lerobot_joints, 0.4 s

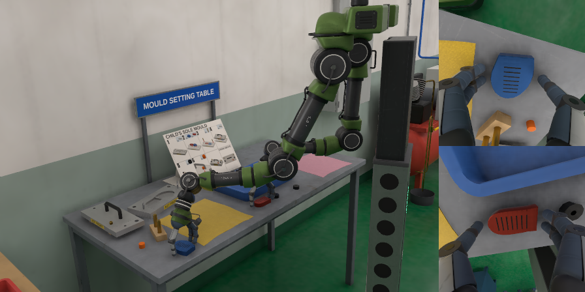R joints -27 -5 95 27 -60 134, 423 -1 24, 0 0 -100, -42 -91 0, 100, tips 0 -59 146, 12 58 147, -12 58 147. L joints 22 19 66 -37 -67 -110, 550 472 22, 0 0 -100, 15 99 0, 89, tips 0 54 145, 12 -52 147, -12 -52 147. Torso joints 769. Base. Camera -224 1622 833, 44 -85 -30, -89 -45 -5
{"right_j1.pos": -26.6, "right_j2.pos": -4.9, "right_j3.pos": 95.1, "right_j4.pos": 27.3, "right_j5.pos": -59.9, "right_j6.pos": 134.2, "right_grip.pos": 79, "right_thumb_x.pos": 0.0, "right_thumb_y.pos": -58.9, "right_thumb_z.pos": 145.7, "right_index_x.pos": 11.5, "right_index_y.pos": 58.1, "right_index_z.pos": 146.5, "right_middle_x.pos": -11.5, "right_middle_y.pos": 58.1, "right_middle_z.pos": 146.5, "left_j1.pos": 21.6, "left_j2.pos": 18.6, "left_j3.pos": 65.8, "left_j4.pos": -37.2, "left_j5.pos": -66.6, "left_j6.pos": -110.5, "left_grip.pos": 70, "left_thumb_x.pos": 0.0, "left_thumb_y.pos": 53.8, "left_thumb_z.pos": 145.3, "left_index_x.pos": 11.5, "left_index_y.pos": -52.1, "left_index_z.pos": 147.0, "left_middle_x.pos": -11.5, "left_middle_y.pos": -52.1, "left_middle_z.pos": 147.0, "t1.pos": 769.1, "forward.pos": 0.0, "left.pos": 0.0, "turn_left.pos": 0.0}

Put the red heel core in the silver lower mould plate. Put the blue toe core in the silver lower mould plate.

{"right_j1.pos": -26.7, "right_j2.pos": -4.9, "right_j3.pos": 94.9, "right_j4.pos": 27.3, "right_j5.pos": -59.5, "right_j6.pos": 134.2, "right_grip.pos": 72, "right_thumb_x.pos": 0.0, "right_thumb_y.pos": -54.9, "right_thumb_z.pos": 145.7, "right_index_x.pos": 11.5, "right_index_y.pos": 53.1, "right_index_z.pos": 146.5, "right_middle_x.pos": -11.5, "right_middle_y.pos": 53.1, "right_middle_z.pos": 146.5, "left_j1.pos": 21.5, "left_j2.pos": 18.5, "left_j3.pos": 65.7, "left_j4.pos": -37.2, "left_j5.pos": -66.5, "left_j6.pos": -110.3, "left_grip.pos": 62, "left_thumb_x.pos": 0.0, "left_thumb_y.pos": 47.8, "left_thumb_z.pos": 145.3, "left_index_x.pos": 11.5, "left_index_y.pos": -48.1, "left_index_z.pos": 146.1, "left_middle_x.pos": -11.5, "left_middle_y.pos": -48.1, "left_middle_z.pos": 146.1, "t1.pos": 769.1, "forward.pos": 0.0, "left.pos": 0.0, "turn_left.pos": 0.0}
